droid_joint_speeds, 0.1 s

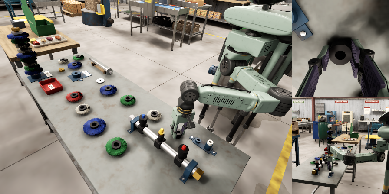R joints -66 94 85 104 -95 -94 68, 709 115 24, 0 0 -100, 96 -28 0, 36. Torso joints 536. Base. Camera 1126 441 617, -44 -66 -61, -85 52 5

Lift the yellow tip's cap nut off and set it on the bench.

[0.00, 0.00, 0.00, 0.00, 0.00, 0.00, 0.00, 0.58, 0.000, 0.000, 0.000, 0.00]
